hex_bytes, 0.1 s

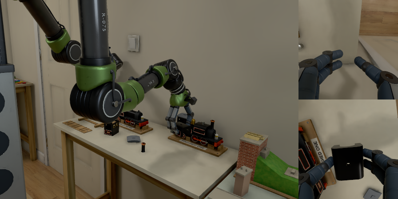R 137 338 880, 9 99 -11, -79 0 -61, 49, tips 0 -33 145, 12 33 146, -12 33 146. L -241 367 1402, -1 100 0, -72 0 70, 22, tips 0 21 146, 12 -19 146, -12 -19 146. Base. Camera 452, 1 25 97, 100 -4 0

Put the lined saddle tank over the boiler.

6F27F27957FD80C7D3BAD800800800800800800800800800800800800800800800D33800800800800800800800800800800800800
